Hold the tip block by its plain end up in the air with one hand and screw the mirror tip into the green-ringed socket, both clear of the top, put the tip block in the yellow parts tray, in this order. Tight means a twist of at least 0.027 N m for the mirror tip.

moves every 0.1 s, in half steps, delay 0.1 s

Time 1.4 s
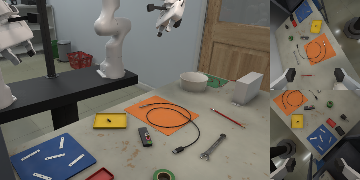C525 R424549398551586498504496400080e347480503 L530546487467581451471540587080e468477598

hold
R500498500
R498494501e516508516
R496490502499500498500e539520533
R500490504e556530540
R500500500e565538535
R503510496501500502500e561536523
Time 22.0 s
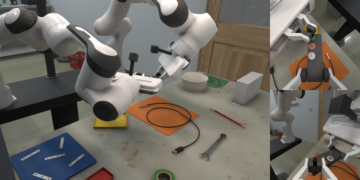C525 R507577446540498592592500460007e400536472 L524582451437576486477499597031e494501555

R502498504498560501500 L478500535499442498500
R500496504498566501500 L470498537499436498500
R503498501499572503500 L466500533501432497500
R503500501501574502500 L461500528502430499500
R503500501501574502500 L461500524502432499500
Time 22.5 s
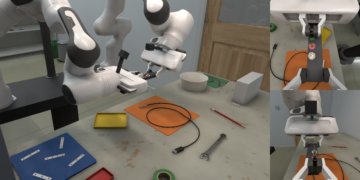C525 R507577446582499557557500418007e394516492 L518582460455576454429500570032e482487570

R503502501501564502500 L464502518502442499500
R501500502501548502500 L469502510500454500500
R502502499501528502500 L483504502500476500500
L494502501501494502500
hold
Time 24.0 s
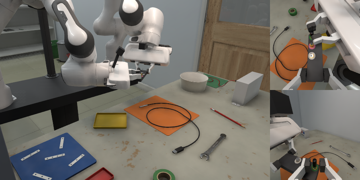C525 R507577446600500509509501400018e385507505 L510582464482577438404500528031e472481578

R500500500500474500500 L515500494500528500500
R502500499499454498500 L528500489500544500500
R502500499499438498500 L537500484500558500500
R499502498500430500500 L540498478498568501500
R497504499500426500500 L539500472499572503500
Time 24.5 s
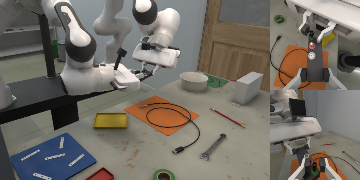C525 R507577447588499547547500412018e390512498 L516582461460577450422501563031e478484573

R496504500500428500500 L534500470501570502500
R495504498500432500500 L527500467501564502500
R495502498501436497500 L520500466499560503500
R496504497502444499500 L515500469499552503500
R495506498500456500500 L510502476501540502500
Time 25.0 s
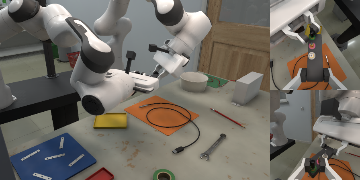C525 R507577447542499591591500458018e400534474 L523582452438577485476500597031e493499557

R496502500501478497500 L505500488500522500500
R497502499502494499500 L500500496
hold
R501500497
R502500499500500500482
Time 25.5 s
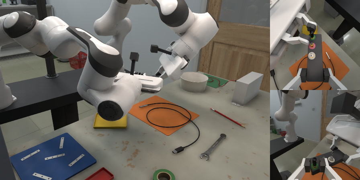C525 R506577447528499596596500472018e399546462 L524582450436577494490499599031e498507551

R501500502 L500500500
hold
hold
hold
hold
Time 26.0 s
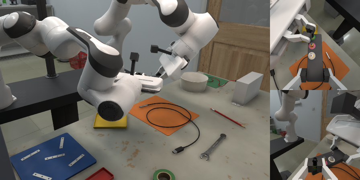C525 R506577447528499596596500472007e399547462 L524582450436577494489499599032e498507551

R502500499500506500500 L496500502500496500500
R502500499500522500500 L494500510500480500500
R503498501500538500500 L490498524500462500500
R502496504500552500500 L483496532499450498500
R501496502500560500500 L477498533499442498500
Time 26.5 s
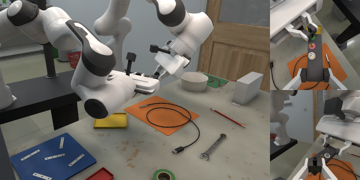C525 R507577446548498588588501452007e400537471 L523582453439576480468499595032e495501556

R500496504498566501500 L471498534500436500500
R505498504499572503500 L468498534502432499500
R505500504501574502500 L462500530501430497500
R501500502501574502500 L459500525501430497500
R501500502501564502500 L461502517500440500500
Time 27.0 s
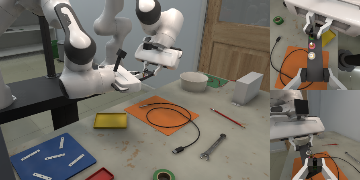C525 R507577446594499533533501406007e389510499 L514582462469577444413500549032e477483575

R501500502503550501500 L469502510500454500500
R503502501502530499500 L484504504500474500500
L494502501500492500500
hold
hold
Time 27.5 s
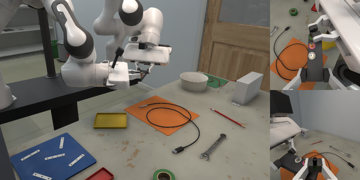C525 R506577446600499510510501400007e385507504 L510582464483577438404500527031e472481578

hold
L498500501
R501500502500500500511
hold
R502500499 L499500498
hold
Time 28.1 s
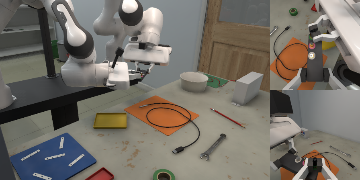C525 R506577446600499510510501400007e385507504 L510582464483577438404501527031e472481578

hold
hold
R500500500500494500500 L504500500500506500500
R500500500500476500500 L516500496500524500500
R502500499500458500500 L528500489501544502500
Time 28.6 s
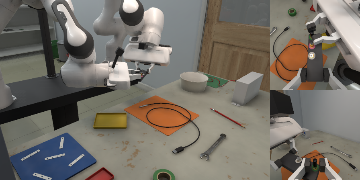C525 R507577447598499518518501402018e387507503 L511582464478577440407501536031e474482577

R502500499500440500500 L537500484501560502500
R500500500499430498500 L539498480498568501500
R498504496497426499500 L540498473499570503500
R495504498498426501500 L535500469501570502500
R495504498500432500500 L529502466501566502500e549560432
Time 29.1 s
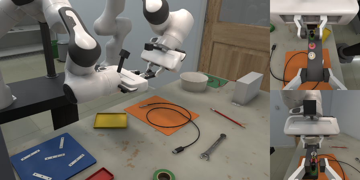C525 R507577447568499573573500432018e397523486 L520582457446577467447500585031e487491564

R495502498501436497500 L523500467499560503500
R496504497499444498500 L515502469501552502500
R496504497500456500500 L512502475500542500500
R496502500502474499500 L503500485498524501500
hold
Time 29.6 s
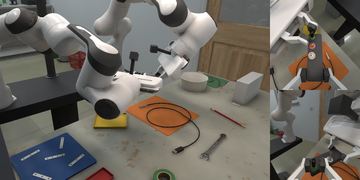C525 R507577447529500596596500471018e400543465 L524582450436577493488500599031e496505551

hold
hold
hold
L500500500
hold
R498500501
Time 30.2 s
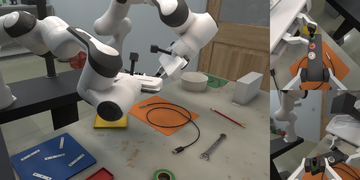C525 R506577447528499596596500472018e399546463 L524582450436577493489500599031e497507550

L501500502
hold
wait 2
R500500500500500500482
hold
hold
